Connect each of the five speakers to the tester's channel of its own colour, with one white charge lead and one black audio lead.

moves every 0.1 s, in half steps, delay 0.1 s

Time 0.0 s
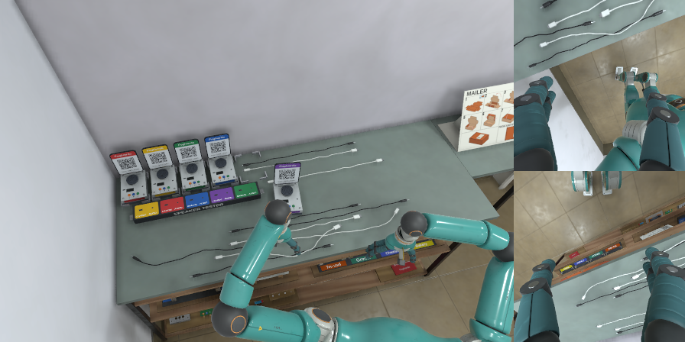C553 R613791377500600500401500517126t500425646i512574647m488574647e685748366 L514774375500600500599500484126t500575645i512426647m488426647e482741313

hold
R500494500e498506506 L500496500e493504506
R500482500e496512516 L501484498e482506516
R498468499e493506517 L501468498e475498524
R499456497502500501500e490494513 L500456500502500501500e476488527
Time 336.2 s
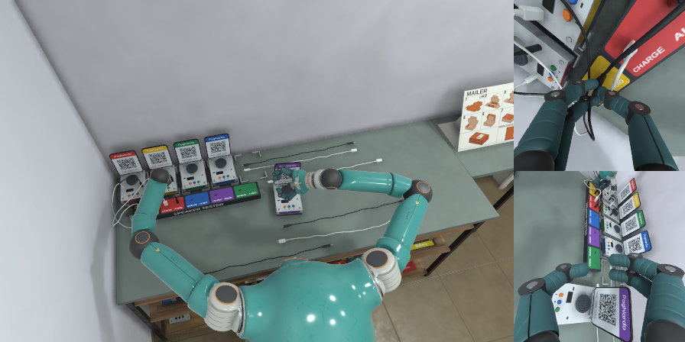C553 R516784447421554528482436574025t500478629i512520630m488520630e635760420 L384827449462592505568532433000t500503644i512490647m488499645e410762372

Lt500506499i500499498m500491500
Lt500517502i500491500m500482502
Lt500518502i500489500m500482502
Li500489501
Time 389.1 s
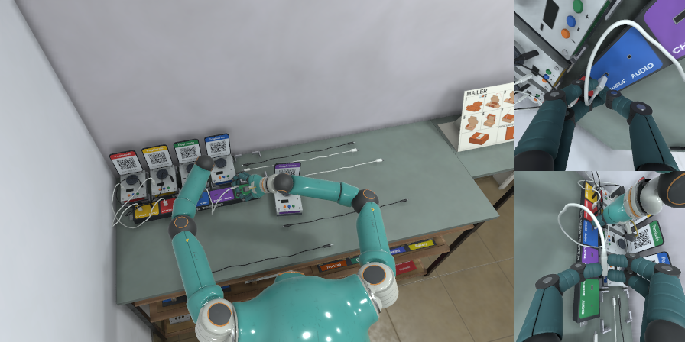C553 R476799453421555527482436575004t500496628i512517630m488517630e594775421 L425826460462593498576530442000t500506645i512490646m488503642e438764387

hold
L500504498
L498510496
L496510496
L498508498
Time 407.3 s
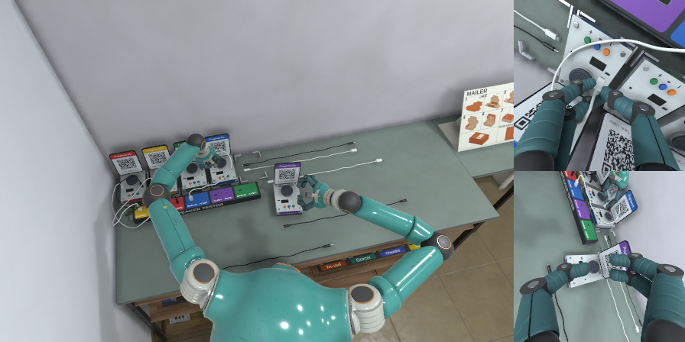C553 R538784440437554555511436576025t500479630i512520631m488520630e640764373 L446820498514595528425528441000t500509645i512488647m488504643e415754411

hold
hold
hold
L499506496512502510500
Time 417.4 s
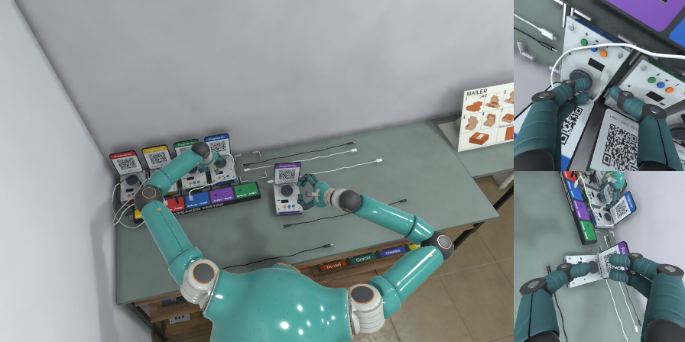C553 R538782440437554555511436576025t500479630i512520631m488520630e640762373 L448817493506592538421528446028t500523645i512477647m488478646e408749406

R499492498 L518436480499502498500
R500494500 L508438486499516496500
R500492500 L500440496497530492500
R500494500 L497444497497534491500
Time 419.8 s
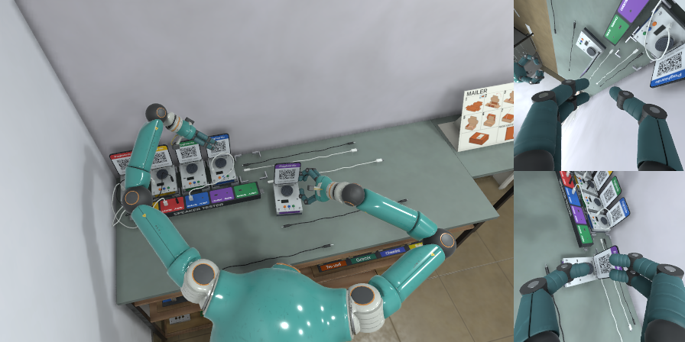C553 R538773440436554555511436576025t500479630i512520631m488520630e639758373 L453756475569572508453536581028t500523645i512477647m488478646e404742401

R500492500 L500500500569574507500e501502502
R500492500 L500500500569574507500
R500494500 L498498501569572508500
R500492500 L500498500569572508500
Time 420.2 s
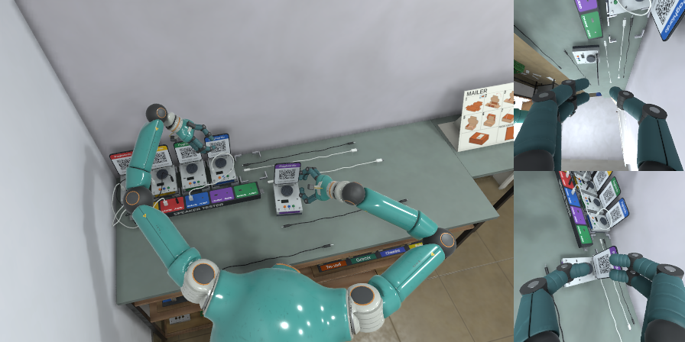C553 R538771440436554555511436576025t500479630i512520631m488520630e639757374 L453757475569572508511478597028t500523645i512477647m488478646e404743402

R500494500 L500502500567574509500
R500492500 L500502500567574509500
R500492500 L501500502569574508500
L502500499569574507500
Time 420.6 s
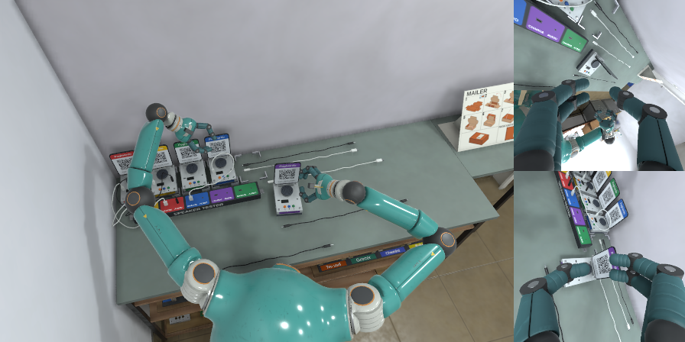C553 R538770440436554555511436576025t500479630i512520631m488520630e639757374 L453757475569572508553442562028t500523645i512477647m488478646e405745403

R500496500 L500500500562568507500
R500498500 L500500500540542504500
hold
hold
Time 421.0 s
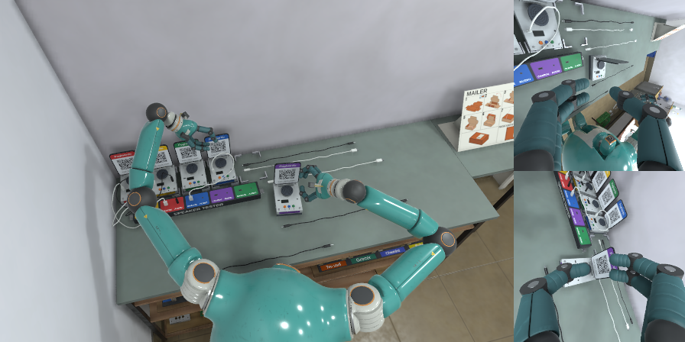C553 R538769440436554555511436576025t500479630i512520631m488520630e639756374 L453756475569572508572431504028t500523645i512477647m488478646e405747404

hold
B497498503
B490493513
B481485526
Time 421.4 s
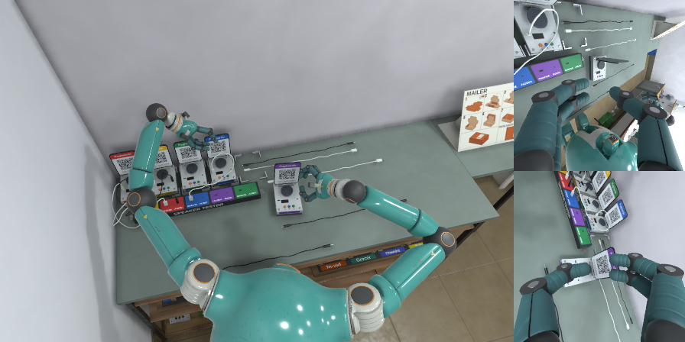C553 R538769440436554555510436576025t500479630i512520631m488520630e639756374 L453757474569572508572431503028t500523645i512477647m488478646e405747403

B471478539
B463472549
B458468555
B456466559
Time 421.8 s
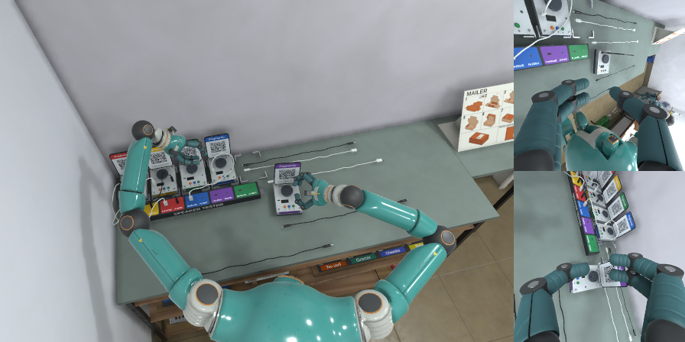C553 R532769429430554547502436577025t500479630i512520631m488520630e640756375 L443757454568572515571431511028t500523645i512477647m488478646e404747378

B456466559
B459467556
B464471549
B471478539
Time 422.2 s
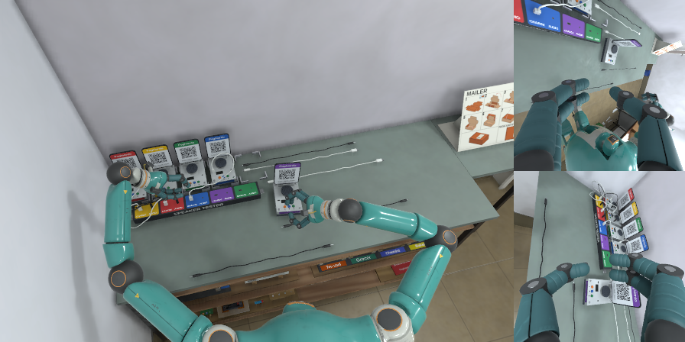C553 R525769409423554534488436576025t500479630i512520631m488520630e640756376 L433756418564572527568431523028t500523645i512477647m488478646e408747336

B480485527
B490493514
hold
hold
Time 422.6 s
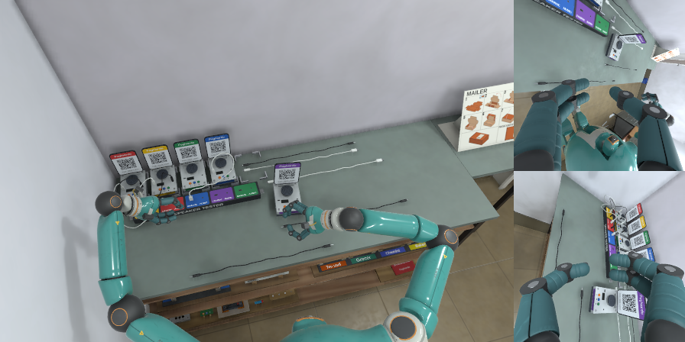C553 R523769399420554527482436574025t500479630i512520631m488520630e641756376 L431756400561572533566431529028t500523645i512477647m488478646e413747316

hold
hold
hold
hold
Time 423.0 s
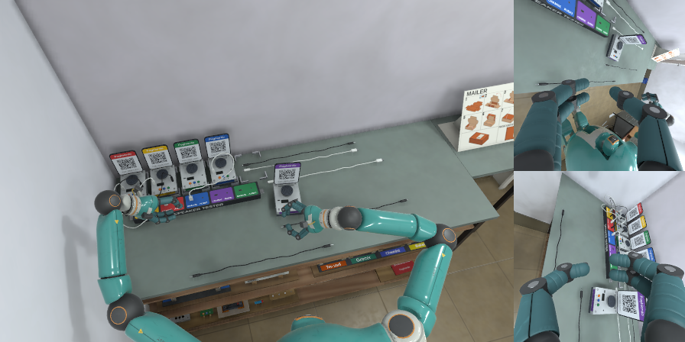C553 R522769400420554527482436574025t500479630i512520631m488520630e640756376 L430756401561572533566431529028t500523645i512477647m488478646e412747317

hold
R516520504 L522504499
R536542507498500498500 L548508497
R550558509490502486500 L570512496
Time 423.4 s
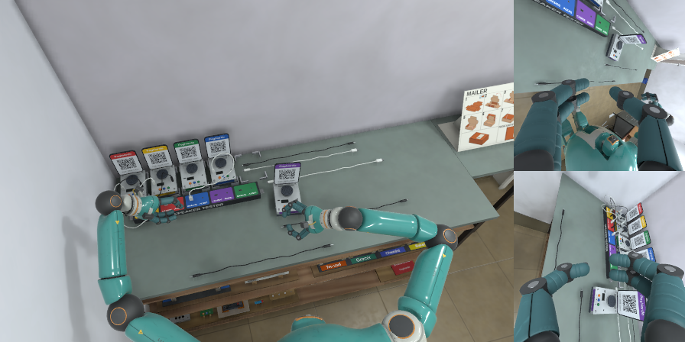C553 R525772401421554527482436575025t500479630i512520631m488520630e644758374 L434757401561572533566431529028t500523645i512477647m488478646e412748315

R556564513485504474500 L582514494
R556566515483506468500 L586518494
R554568513483508466500t500496500i500504500m500504500 L588516494502500500500t500496500i500504500m500503500
R554568513483508466500t500493500i500507500m500507500 L588516494t500495500i500505500m500504500
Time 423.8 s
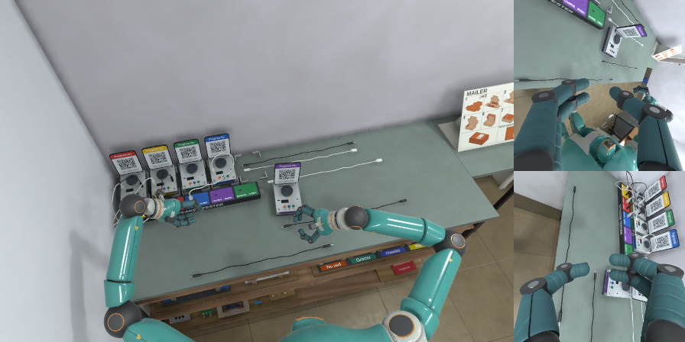C553 R535785403431569523474447581025t500479630i512520631m488520630e647757372 L449760400561572533566431530028t500523645i512477647m488478646e410749313

R556568513483508468500i500506500 L588516494i500505500m500504500
R554568513483508468500m500504500 L588516494t500497499i500502499
R552570513483508466500 L588516494t500489496i500508497m500508498
R552570513485508466500 L590516494t500496499i500503499m500502499e510496518
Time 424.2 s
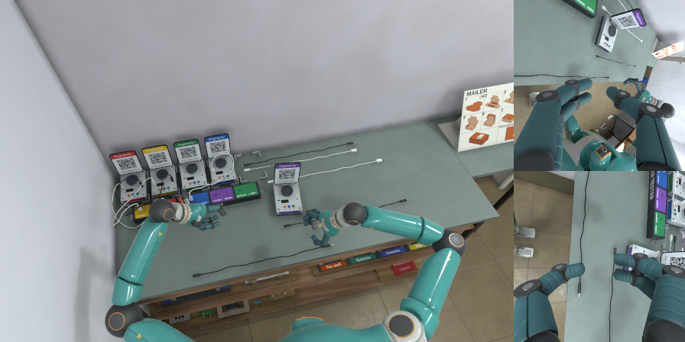C553 R548800406452586516469465588037t500472630i512526631m488527631e646758373 L469764398560572533566431529019t500519645i512482646m488482646e411751314

R552570513487510466500 L588516494t500492497i500506498m500506498e511498522
R550570513487510466500 L588516494t500505502i500497502m500498501
R548572513487510466500e474512517 L588516494
R546574513487510466500e470514517 L588516494
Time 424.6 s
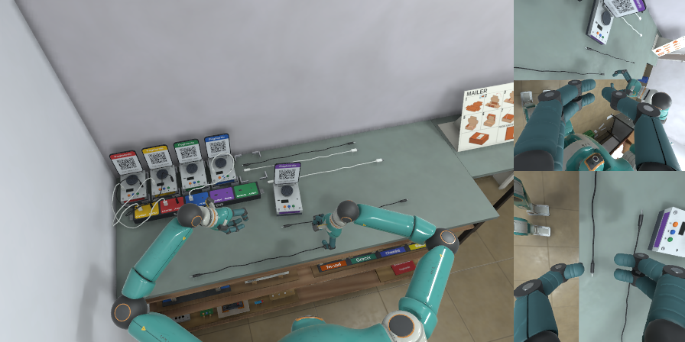C553 R560816408476597508468484594038t500472630i512527631m488527631e642761375 L489767397561572533566431530008t500512643i512487645m488486645e414751320

R542572511489508468500 L586514494m500498501
R532564507493506478500 L570512496502500498500
R520552505496502490500 L548510497
R510526502500500496500 L524504497
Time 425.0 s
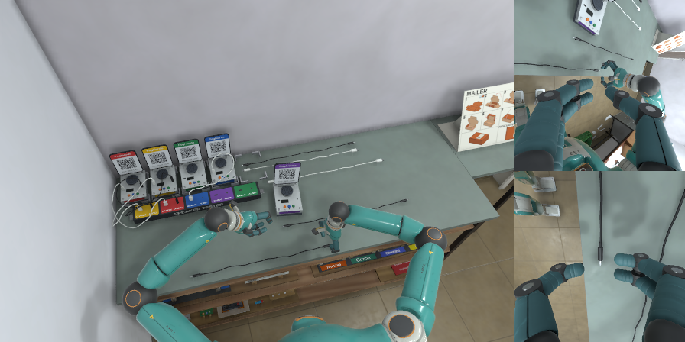C553 R569832411498600500472499596038t500472630i512527631m488527631e637765378 L507771396561572533566431529016t500517645i512483647m488484646e419751328

R502506500
L500500500
hold
hold
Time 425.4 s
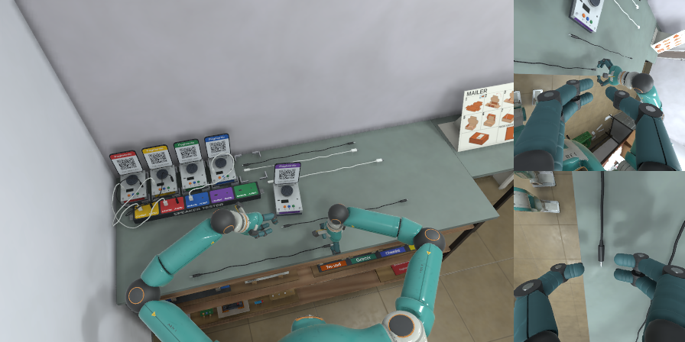C553 R570836411500600500472500596038t500472630i512527631m488527631e636767378 L510771395561572533566431529017t500517645i512483647m488483647e420751330

R500500500
hold
L498500502
hold
L500500500
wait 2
R500526504500508500500t500506500i500495500m500495500
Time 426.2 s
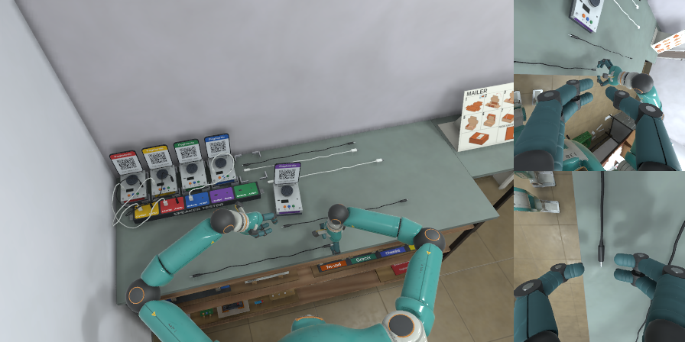C553 R570836411500600500472500596038t500472630i512527631m488527631e636767378 L510771396561572533566431529017t500517645i512483647m488483647e420751330

R500548506500512502500
R500548504500508502500t500506500i500495500m500495500
R500530502t500499500i500499500m500499500
R500522500t500500499i500498499m500499499
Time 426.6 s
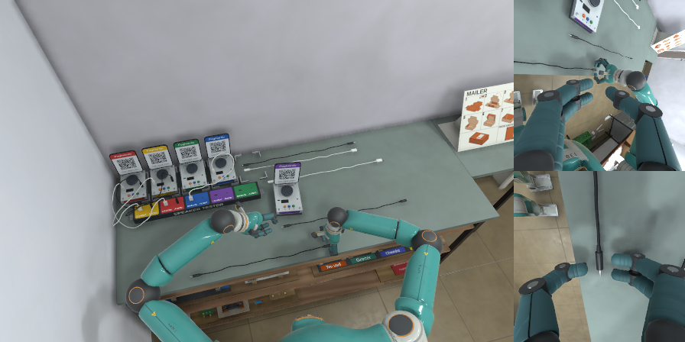C553 R570843412500600500478500598029t500477630i512522631m488523631e636771378 L510771396561572533566431529017t500517645i512483647m488483647e420751330

R500514500t500500499i500498500m500498500
R500510498t500500499i500499500m500499500
R500508498t500502500i500497500m500497500
Rt500504499i500496499m500496499
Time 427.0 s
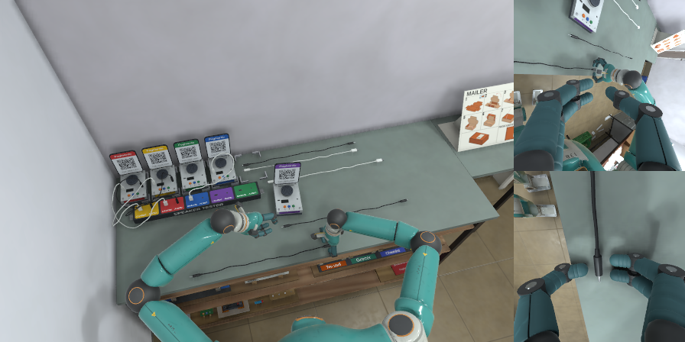C553 R570846412499600501478499598027t500477628i512521630m488521630e635772378 L510771396561572533566431529017t500517645i512483647m488483647e420751330

hold
Rt500504499i500496499m500496499
Ri500497500m500497500
Rt500502500
Rt500502500i500497500m500498500
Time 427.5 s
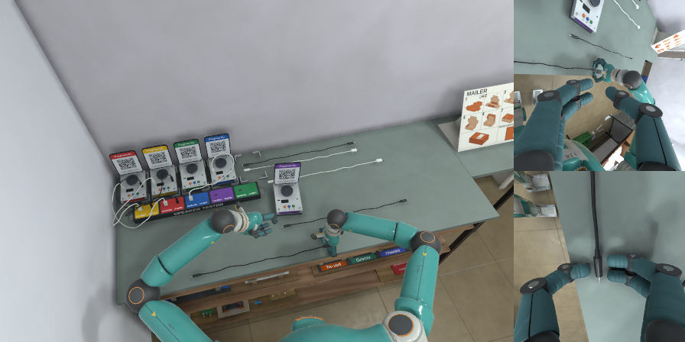C553 R570846412499600501478499598017t500482627i512515628m488516628e635772378 L510771396561572533566431529017t500517645i512483647m488483647e420751330

Rt500502500m500498500
Rt500502500m500497500
Rt500502501i500498501
Rt500502500i500498501
Rt500502500i500498501m500498501
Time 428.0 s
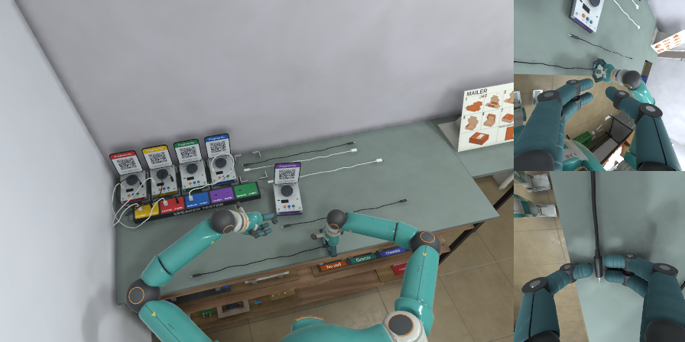C553 R570846412499600501478499598012t500484627i512513628m488513628e635772378 L510771396561572533566431529017t500517645i512483647m488483647e420751330

R500502498t500502500i500497501m500498501
Rt500502500
Rt500503500i500497500m500498500
Rm500497500
Rt500503500i500497500
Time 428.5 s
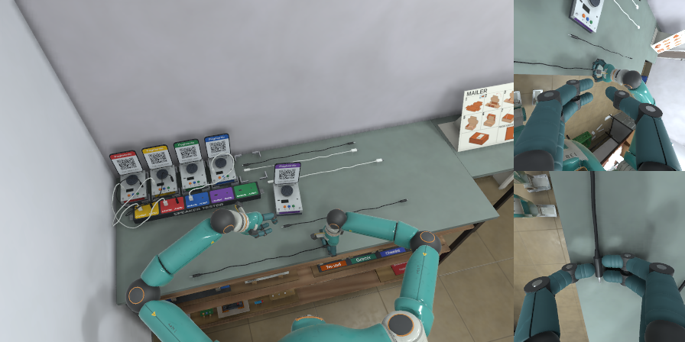C553 R570846412499600501478499598009t500486627i512511629m488512629e635772378 L510771396561572533566431529017t500517645i512483647m488483647e420751330

Rm500497500
Rt500503499i500497500
R500500498m500497500
R492480496 L498504502
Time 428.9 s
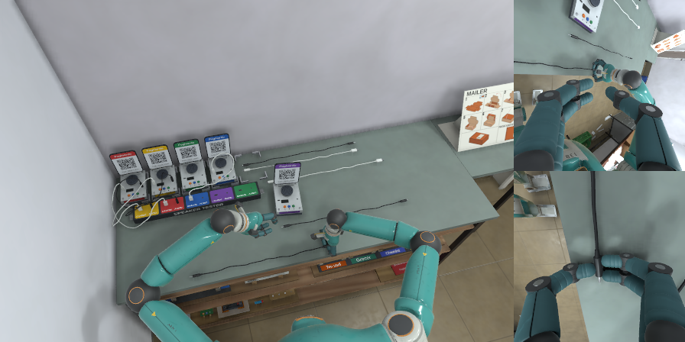C553 R570846412499600501478499598007t500487628i512510629m488511629e635772378 L510771396561572533566431529017t500517645i512483647m488483647e420751330

R480458493500498504500t500504499i500496499m500496499 L494510502
R468444493506494516500 L492514502
R462444489509490528500 L492516502
R458444489513490532500t500505498 L492518500500500502500
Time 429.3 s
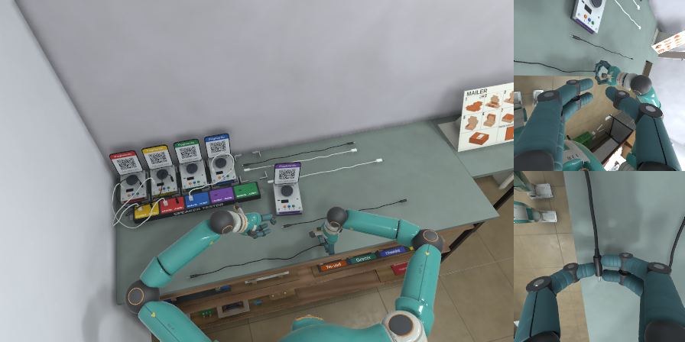C553 R564835410488599504475493596006t500487629i512510630m488510630e638768377 L508774396561572533566430529017t500517645i512483647m488483647e419753329

R456446489513490532500 L494518500
R452448487513488532500 L494520500
R450452487515488532500 L496520500
R450454487515490532500 L498520498
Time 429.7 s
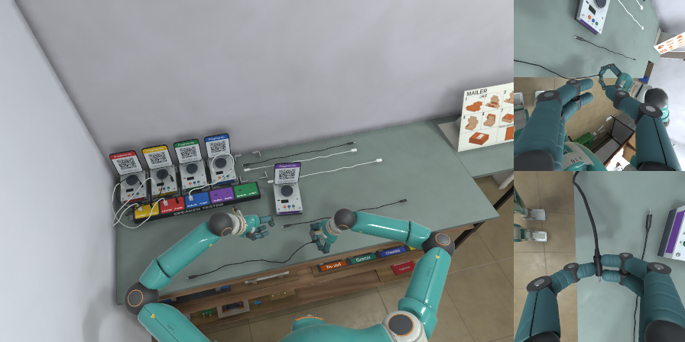C553 R554824408467594512471478593006t500487629i512510630m488510630e642766375 L507778396561572533566431529017t500517645i512483647m488483647e419754328

R450454487515490532500e516494488 L500520498
R448454487515490532500 L502520496
R446456489517490532500 L504518496
R446458487517492532500 L506518494
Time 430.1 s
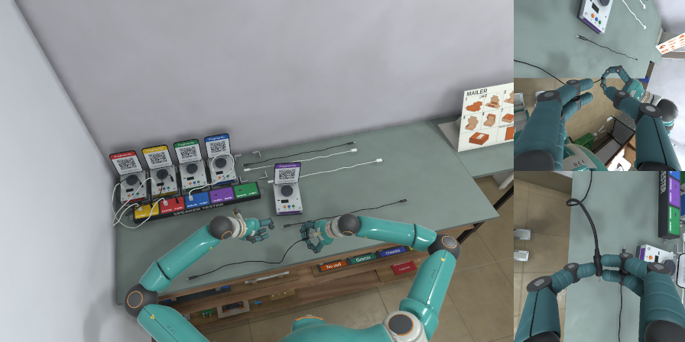C553 R542814405444581519471460587006t500487629i512510630m488510630e646766373 L507782395560572533566431529017t500517645i512483647m488483647e418756327

R444458487519492533500 L508516494
R444460487519492533500 L510514494
R446460487517492528500 L512514494
R452464489513496520500 L510510494
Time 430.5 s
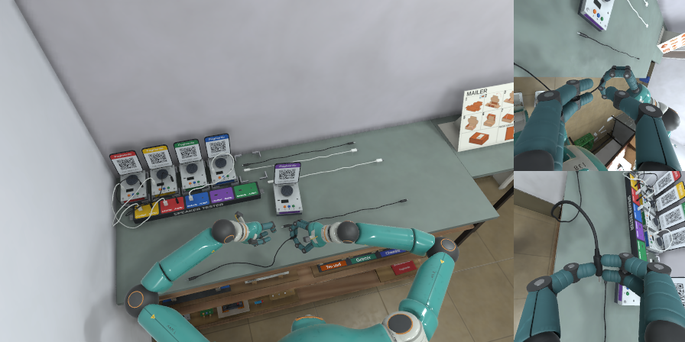C553 R530804403426562526478441578006t500487629i512510630m488510630e646770372 L509785394560572533566431529017t500517645i512483647m488483647e418758328

R462472491508498512500 L508506494
R478486495
hold
hold
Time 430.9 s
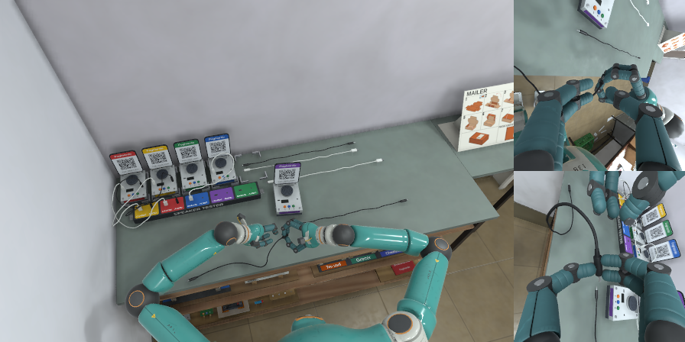C553 R523799401421555527481436575006t500487629i512510630m488510630e643773374 L510786393560572533566431529017t500517645i512483647m488483647e418758328

hold
hold
hold
L500502500
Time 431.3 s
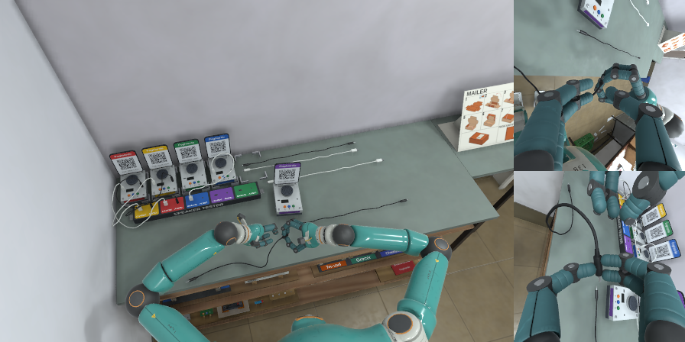C553 R523799401421555527481436575006t500487629i512510630m488510630e643773374 L510786393560572533566431529017t500517645i512483647m488483647e418758328

hold
L502502502500502502500
L516514512506508512500
L529524523513514524500
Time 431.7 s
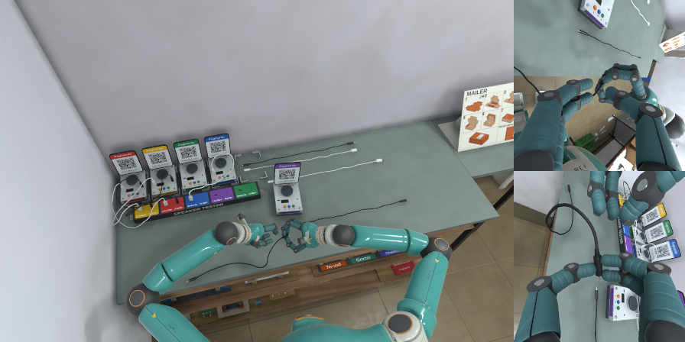C553 R523799401421555527481436575006t500487629i512510630m488510630e643773374 L511787394560573533568432528017t500517645i512483647m488483647e419758328

L530522519517518530500
L522514509515516528500
L518512492511512522500
L516512482510508516500
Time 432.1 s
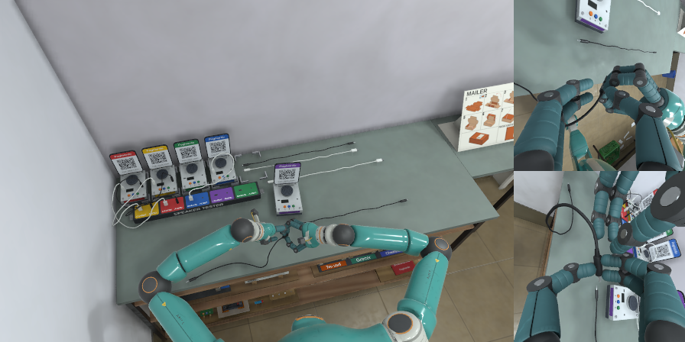C553 R523799401421555527481436575006t500487629i512510630m488510630e643773374 L516792397548581535583446512017t500517645i512483647m488483647e426757337

L516512482
L516510486
L514510492500502500500
L508506498
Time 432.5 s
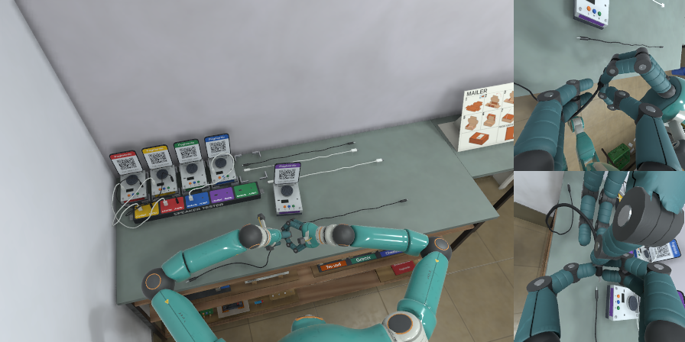C553 R523799401421555527481436575006t500487629i512510630m488510630e643773374 L520794393544582536586450507017t500517645i512483647m488483647e428756339

L504504500
hold
L500500500
Lt500497500i500504500m500504500
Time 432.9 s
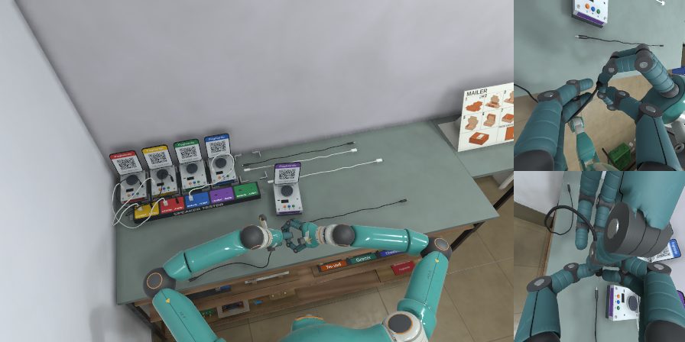C553 R523799401421555527481436575006t500487629i512510630m488510630e643773374 L521795394545582536586450507017t500517645i512483647m488483647e429757339

Lt500496500i500505500m500505500
Lt500496500i500505500
Lt500496500i500505500m500505500
Lt500496500i500505500m500505500
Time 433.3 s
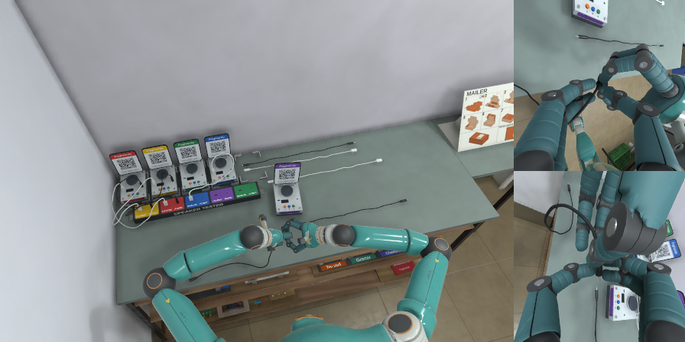C553 R523799401421555527481436575006t500487629i512510630m488510630e643773374 L521795394545582536586450507008t500513645i512488647m488488647e429756339

Lt500496500i500505500m500505500
Lt500496501i500506500m500505500
Lt500496501i500500499m500505500
Lt500495500m500505500
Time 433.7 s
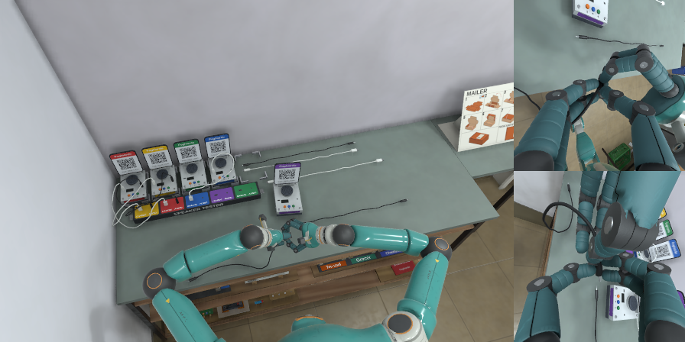C553 R523799401421555527481436575006t500487629i512510630m488510630e643773374 L520795394545582536586450507000t500509646i512491648m488493647e429756339

Lt500499500i500499499m500506500
Lt500498499i500502499m500501499
Lt500491496i500509497m500506497
Lt500484492i500514495m500510494
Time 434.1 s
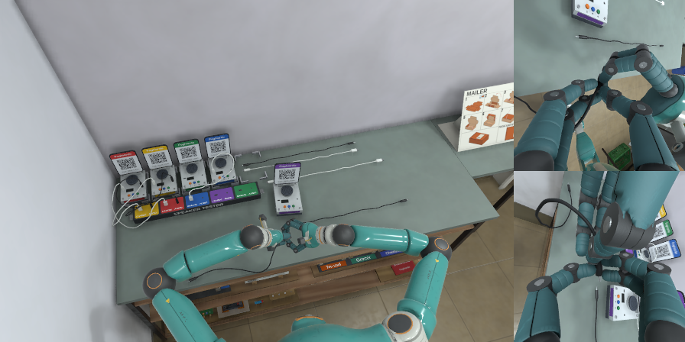C553 R523799401421555527481436575006t500487629i512510630m488510630e643773374 L521795394545582536586450507000t500508646i512490647m488497647e429756339

Lt500481490i500516493m500513493
Lt500482490i500516493
hold
Li500516493m500511494
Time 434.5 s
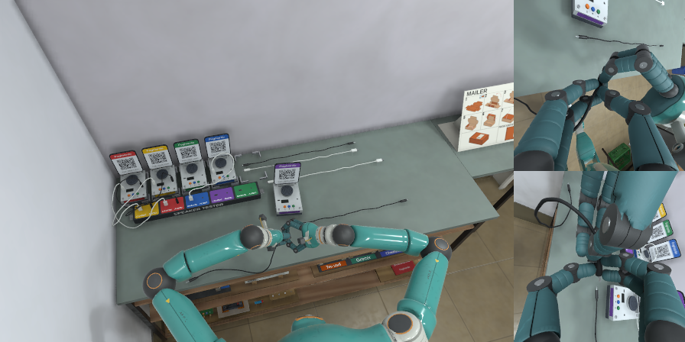C553 R523799401421555527481436575006t500487629i512510630m488510630e643773374 L521795394545582536586450507000t500505645i512491647m488499645e429756339

Lt500482490
Li500517493m500512494
Lt500482489i500517492
Rt500503498i500498499m500498499 Lt500481489
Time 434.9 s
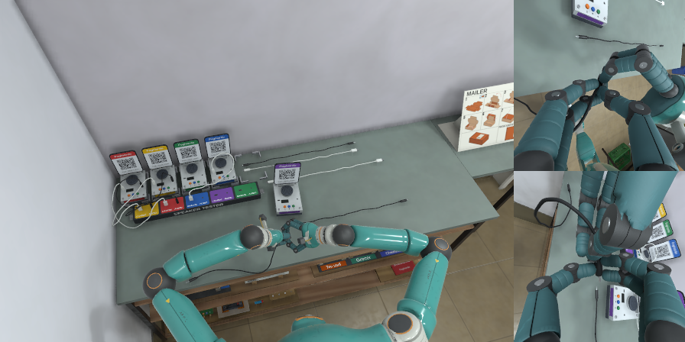C553 R523799401421555527481436575006t500487629i512510630m488510630e643773374 L521795394545582536586450507000t500504645i512491647m488499645e429756339

Rt500501500i500499500m500499500
Rt500498500i500502500m500502500
Rt500497500i500503500m500503500
Rt500496500i500504500m500504500
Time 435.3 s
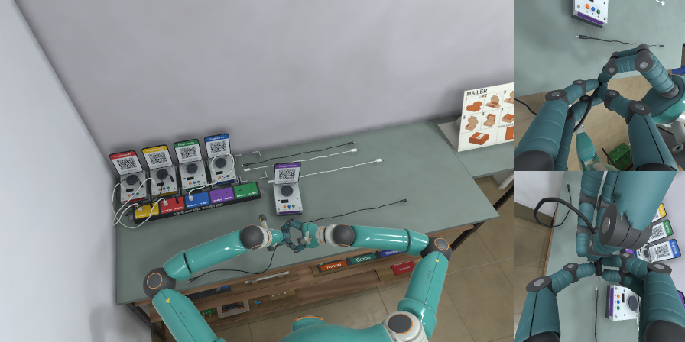C553 R523799401421555527481436575008t500486629i512511630m488511630e643773374 L521795394545582536586450507000t500504645i512491647m488499645e429756339

Rt500492500i500509500m500508500
hold
Rt500496500m500506500
hold
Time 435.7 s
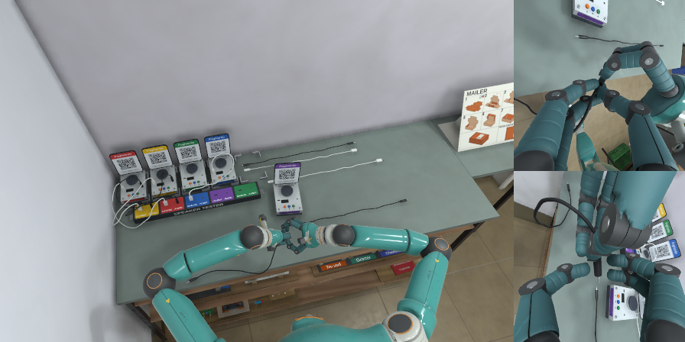C553 R523799401421555527481436575023t500479629i512518630m488518630e643773374 L521795393545582536586450507000t500504645i512491647m488499645e429756339

hold
hold
hold
hold
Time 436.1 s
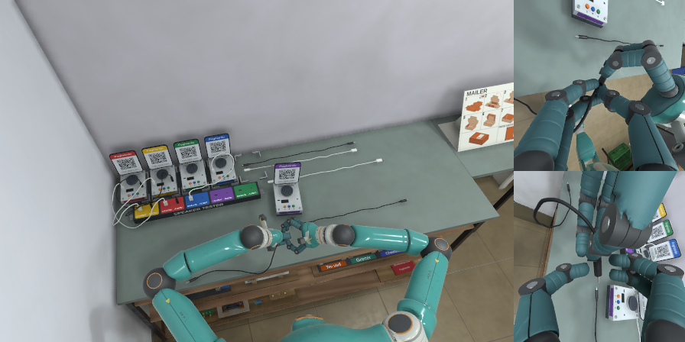C553 R523799401421555527481436575025t500478629i512520630m488520630e643773374 L521795394545582536586450507000t500504645i512491647m488499645e429756339

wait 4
L500496500
L494476500e496480496
Rt500496500i500504500m500504500 L484450498
Rt500494500i500507500m500507500 L474424495
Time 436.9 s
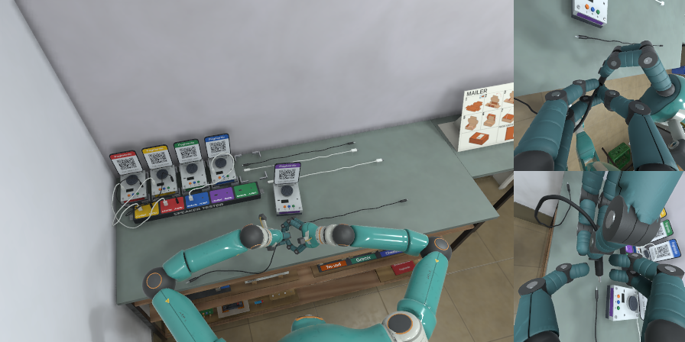C553 R523799401421555527481436575025t500478629i512520630m488520630e643773374 L520793394545582536586450507000t500504645i512491647m488499645e428755339

Rt500494500i500507500 L464406495
L456402493
L454404493
L450406493
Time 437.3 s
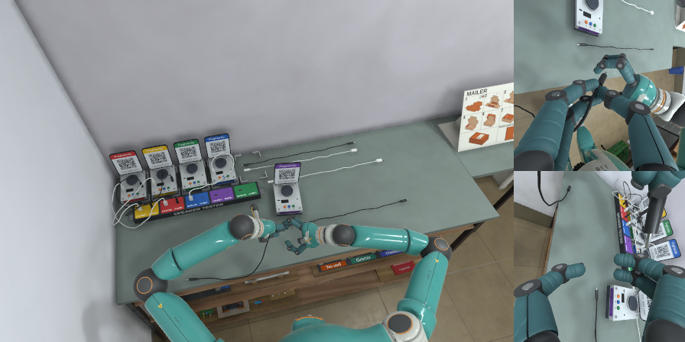C553 R523799401421555527481436575037t500473629i512527630m488527630e643773374 L513774392545582536586450507000t500504645i512491647m488499645e425746334

L444408491
Ri500499500 L440410488502498498500
R502500500 L440412488506498498500
R516504504498500502500 L436414488512498496500e477472453
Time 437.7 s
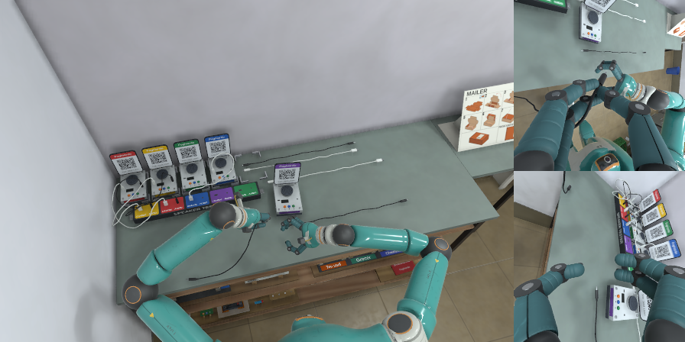C553 R523799401421555527481436575039t500472629i512528630m488527630e643773374 L501753390545581537586449507000t500504645i512491647m488499645e421738327

R526506505496502506500 L436416486514498494500
R502496486490504514500 L436414486514498494500
R467482465483506524500 L436416486514498496500
R449478459479508527500e476546507 L434416488514498496500
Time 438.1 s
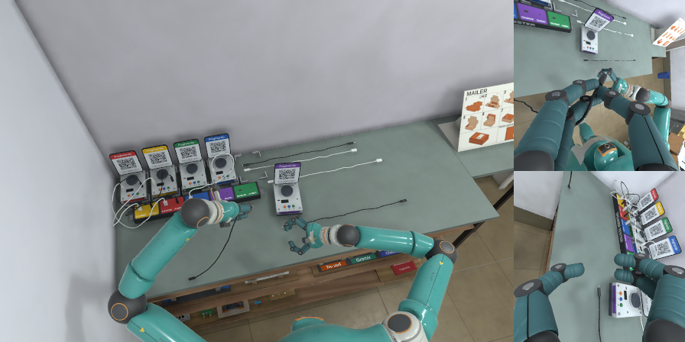C553 R525799400419552526486438577038t500472629i512527630m488527630e646774371 L487734387548575545584445503000t500504645i512491647m488499645e417733318

R447478459477508527500 L434416488514498496500
R447478461477506527500 L438414486516498494500
R445480463477504527500 L442412487516498494500
R443480463477502527500 L444410487514496496500
